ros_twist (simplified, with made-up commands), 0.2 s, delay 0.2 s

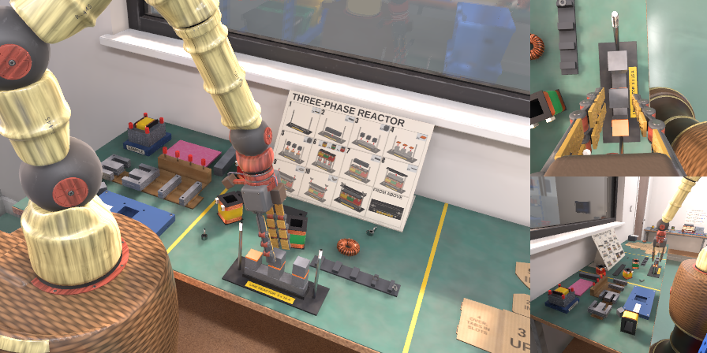R 345 -264 112, 1 -26 -97, -100 -4 0, 42. Base. Camera -445 -601 878, 75 35 -56, 46 -89 6

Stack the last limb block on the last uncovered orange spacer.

twist: {linear: {x: 0.007, y: 0.158, z: 0.147}, angular: {x: 0.17, y: -0.09, z: -0.22}}
gripper: {position: 0.042}
cmd_vel: {linear: {x: 0.000, y: 0.000}, angular: {z: 0.00}}
